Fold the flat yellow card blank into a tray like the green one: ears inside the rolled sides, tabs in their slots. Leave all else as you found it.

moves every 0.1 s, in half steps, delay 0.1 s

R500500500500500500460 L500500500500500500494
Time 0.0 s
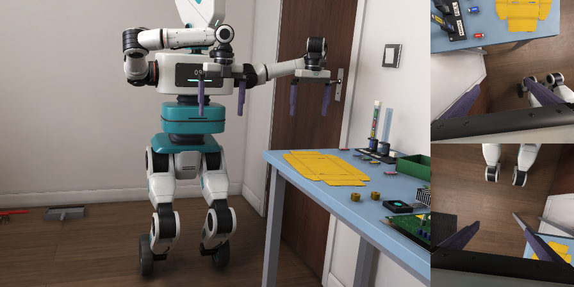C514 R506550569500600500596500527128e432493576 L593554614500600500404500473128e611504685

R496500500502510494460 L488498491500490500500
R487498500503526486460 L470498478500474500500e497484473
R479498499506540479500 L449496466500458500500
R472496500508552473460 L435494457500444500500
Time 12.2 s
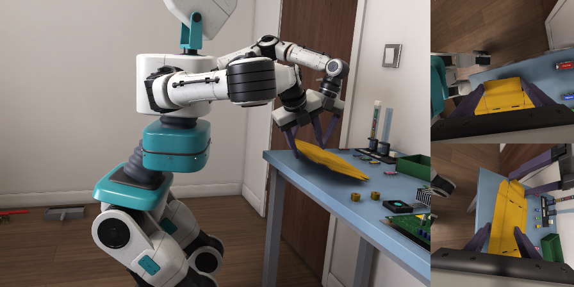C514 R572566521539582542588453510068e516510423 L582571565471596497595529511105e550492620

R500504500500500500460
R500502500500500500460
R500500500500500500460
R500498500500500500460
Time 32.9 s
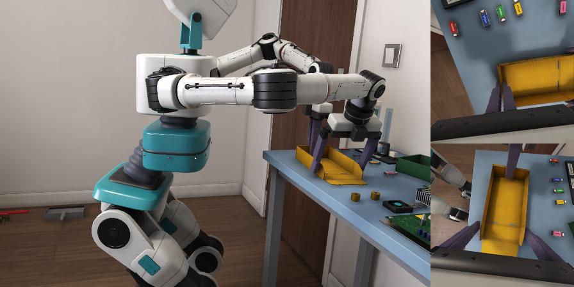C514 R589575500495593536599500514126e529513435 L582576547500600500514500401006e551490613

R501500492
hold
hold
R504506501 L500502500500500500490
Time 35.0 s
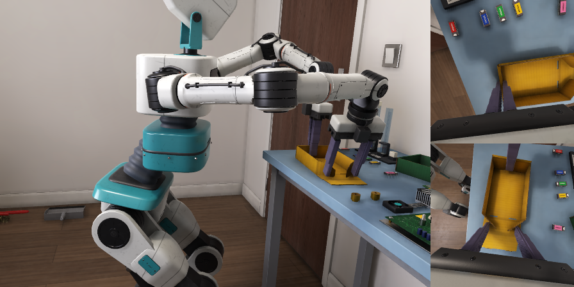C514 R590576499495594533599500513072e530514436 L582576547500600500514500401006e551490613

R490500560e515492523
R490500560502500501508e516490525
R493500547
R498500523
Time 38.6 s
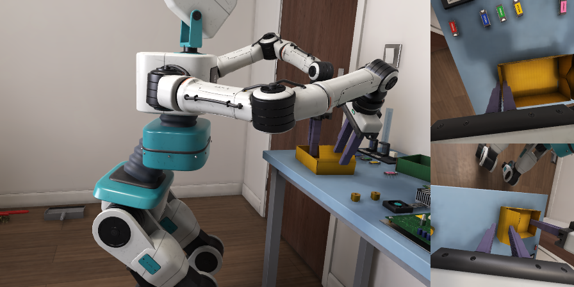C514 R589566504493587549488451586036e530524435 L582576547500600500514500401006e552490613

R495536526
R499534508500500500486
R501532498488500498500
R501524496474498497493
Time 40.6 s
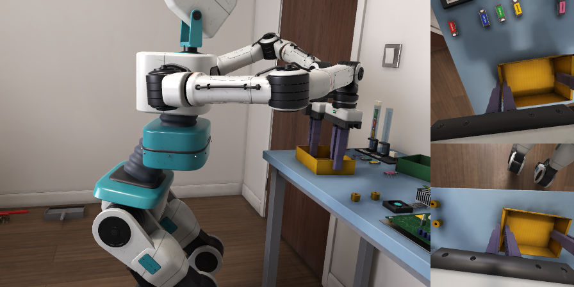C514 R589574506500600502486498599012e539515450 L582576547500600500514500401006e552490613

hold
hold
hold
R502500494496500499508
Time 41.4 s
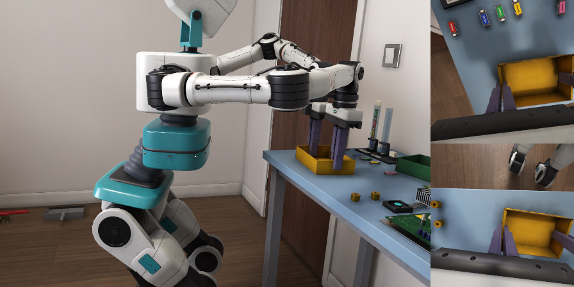C514 R589574505500600501486499599010e539515449 L582576547500600500514500401006e552490613

R501498498498500499497
R500500500
hold
R502504501
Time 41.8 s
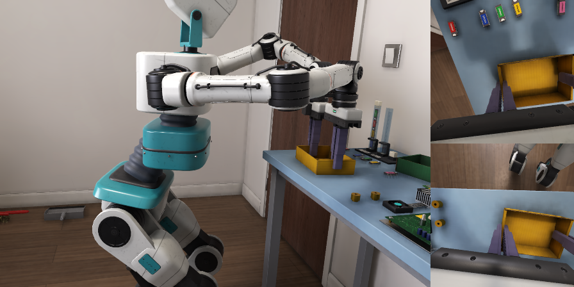C514 R589574505500600500486500599006e539514450 L582576547500600500514500401006e552490613

R501504503
hold
hold
R500508500500500500497
R500514500
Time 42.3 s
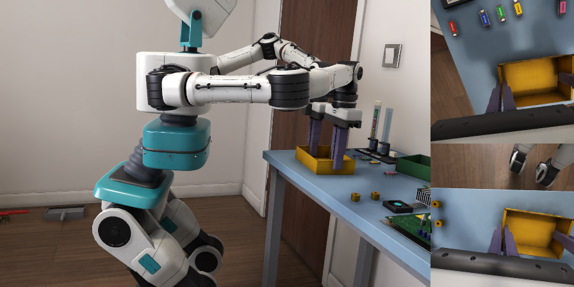C514 R589574506500600500486500599006e539514450 L582576547500600500514500401006e552490613

R500518500
R500524500499500502506
R500528500
R500532500
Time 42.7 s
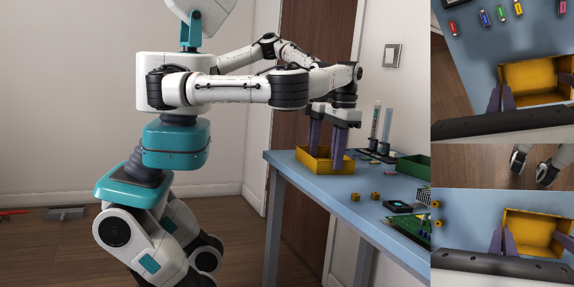C514 R589574506501600500486500599006e539515450 L582576547500600500514500401006e552490613

hold
R500528500501500503506
R498518499
R498508499
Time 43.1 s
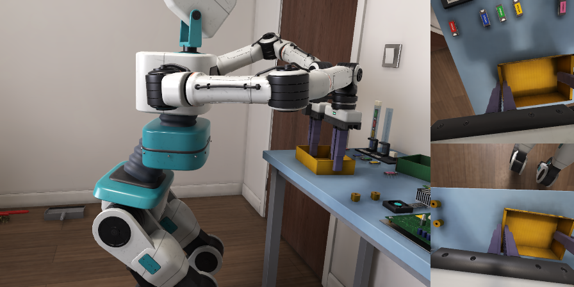C514 R589575506500600500486500599006e539515450 L582576547500600500514500401006e552490613

R498506499
hold
hold
R498506499500500500520 L500502500500500500521
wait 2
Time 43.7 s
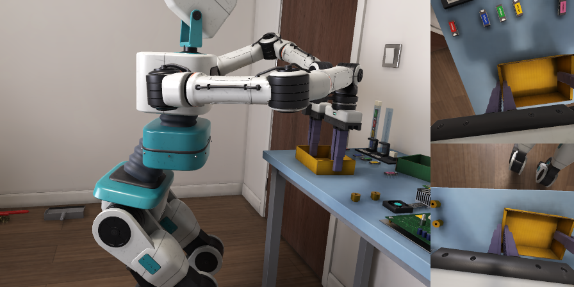C514 R589575506501600500486500599006e539515450 L582576547500600500514500401006e552490613

hold
hold
hold
R502488501 L503488499
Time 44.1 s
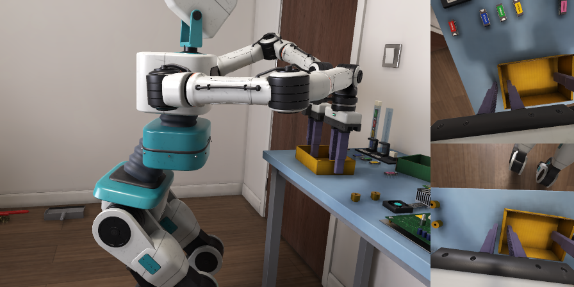C514 R589576505500600500486500599026e539516449 L582576547500600500514500401027e552490613

R502468501 L503468499
R500446500502500501500 L501446503496500500500
R500430496507500503500 L501430509492500499500e481472527
R501424485514500503540 L499424515488500498540e476472542
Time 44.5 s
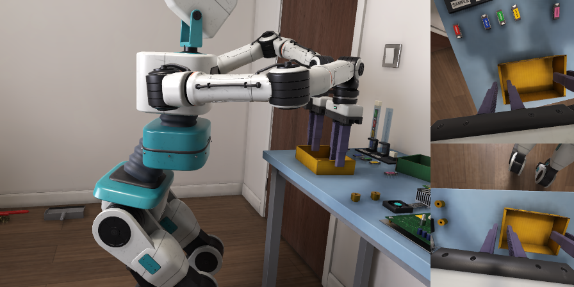C514 R589567505500600502486498599026e538511450 L583567547500600498514498401027e549486616

R503424474516500502540 L496424522484500498540e473480560
R504432472516500502540 L497434526482500497540e473486562
R503446475514500503534 L497446526485500499540
R504466484510500502500 L498466516491500501529
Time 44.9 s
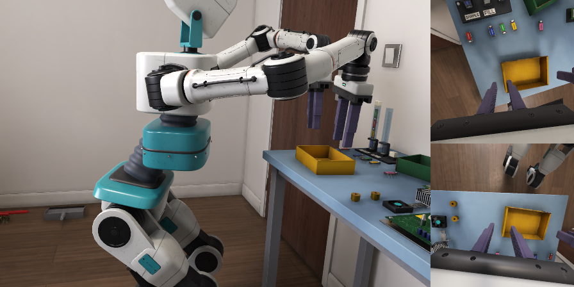C514 R590552500498599514486486598068e535507445 L582552552503599486514485402052e543482629

R503486493 L499486508
R501498498 L499498502500500500500
R500502500500500500500
hold
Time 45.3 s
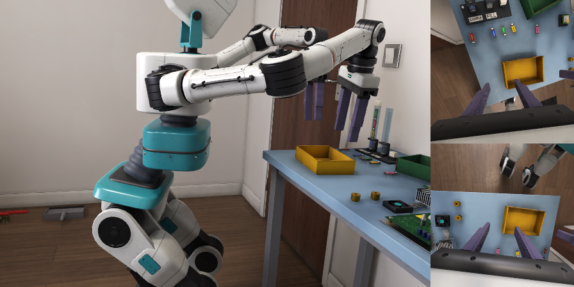C514 R590548499498599517486483598070e535507444 L582548554502598483514483403070e543482631

hold
hold
hold
hold
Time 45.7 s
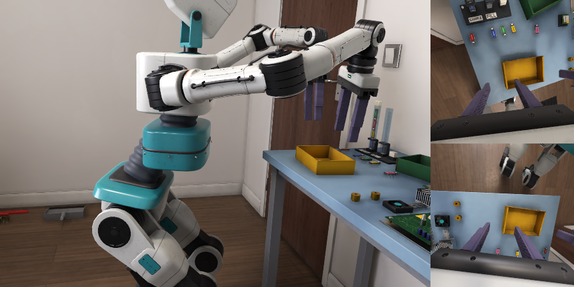C514 R590549499498598517486483598070e535507444 L582548554502598483514483402070e543482630

hold
hold
hold
hold
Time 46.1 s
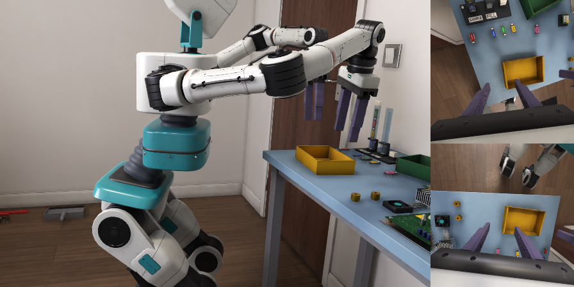C514 R590549499498598517486483598070e535507444 L582548554502599483514483402070e543482630

done
